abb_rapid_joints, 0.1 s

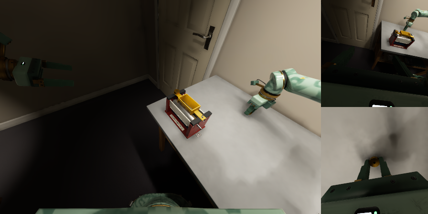R joints 94 61 -100 70 -113 88 -41, 539 -492 17, -1 0 -100, 39 -92 0, 27. L joints 68 82 -52 96 -59 64 -79, 538 353 250, 46 -77 -44, -86 -52 0, 110. Torso joints 256. Base. Head 0 50. Camera 178 0 486, 64 0 -77, 0 -100 0
T_ROB_R: MoveAbsJ [94.0,61.4,-100.2,69.7,-113.1,87.6,-40.6], vmax, fine, tool0;
T_ROB_R: g_MoveTo 27.3;
T_ROB_L: MoveAbsJ [68.1,82.1,-51.7,96.4,-58.7,64.4,-78.8], vmax, fine, tool0;
T_ROB_L: g_MoveTo 110.0;
Set_torso [256.0];
Set_base [0.0,0.0,0.0];
Set_head [0.1,50.0];

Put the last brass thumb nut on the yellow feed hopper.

T_ROB_R: MoveAbsJ [96.3,62.3,-100.4,71.4,-114.1,90.1,-41.3], vmax, fine, tool0;
T_ROB_R: g_MoveTo 17.5;
Set_base [0.1,0.1,0.0];
Set_head [0.1,49.9];
